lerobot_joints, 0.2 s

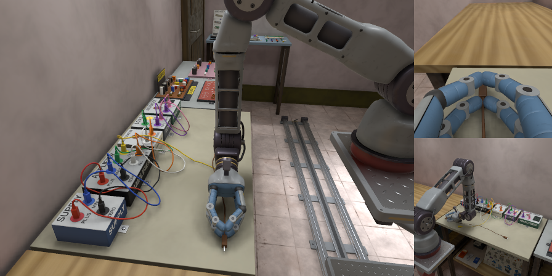R joints 2 60 121 86 68 -92, 660 215 29, -4 93 -37, 100 4 0, 0, tips 18 -5 145, 18 4 146, -18 7 147, -18 -9 146. Torso joints 466. Base. Camera 659 655 514, 9 -86 -49, -99 -11 2
{"j1.pos": 2.4, "j2.pos": 60.5, "j3.pos": 121.4, "j4.pos": 85.9, "j5.pos": 67.9, "j6.pos": -92.0, "grip.pos": 0, "thumb_x.pos": 18.1, "thumb_y.pos": -4.7, "thumb_z.pos": 145.4, "index_x.pos": 18.4, "index_y.pos": 4.1, "index_z.pos": 145.6, "middle_x.pos": -18.4, "middle_y.pos": 7.4, "middle_z.pos": 146.6, "ring_x.pos": -18.4, "ring_y.pos": -8.6, "ring_z.pos": 146.5, "t1.pos": 466.3, "forward.pos": 0.0, "left.pos": 0.0, "turn_left.pos": 0.0}

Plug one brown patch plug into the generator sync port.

{"j1.pos": 1.5, "j2.pos": 58.3, "j3.pos": 122.6, "j4.pos": 86.5, "j5.pos": 64.5, "j6.pos": -91.0, "grip.pos": 0, "thumb_x.pos": 18.2, "thumb_y.pos": 27.1, "thumb_z.pos": 122.7, "index_x.pos": 18.4, "index_y.pos": -39.6, "index_z.pos": 107.8, "middle_x.pos": -18.4, "middle_y.pos": -38.5, "middle_z.pos": 107.7, "ring_x.pos": -18.4, "ring_y.pos": 38.0, "ring_z.pos": 108.6, "t1.pos": 466.2, "forward.pos": 0.0, "left.pos": 0.0, "turn_left.pos": 0.0}
